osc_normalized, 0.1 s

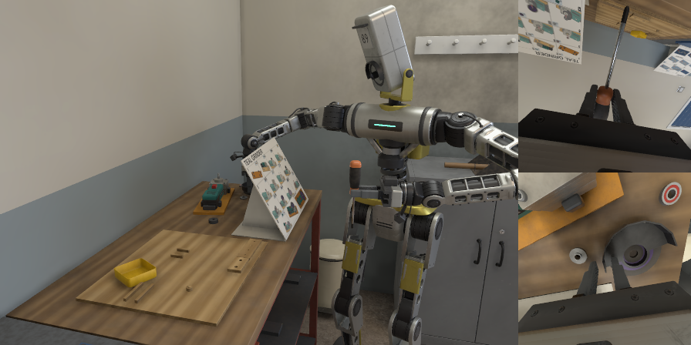R 136 -573 32, -1 0 -100, -92 -40 1, 25. L 409 46 216, 50 -87 0, 87 50 -1, 26. Base. Camera 1433 539 584, -74 -61 -27, -63 77 -1

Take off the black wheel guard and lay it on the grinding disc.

[0.000, 0.000, 0.000, 0.000, 0.000, 0.000, 0.25, 0.000, 0.000, 0.000, 0.000, 0.000, 0.000, 0.98, 0.000, 0.000, 0.000]
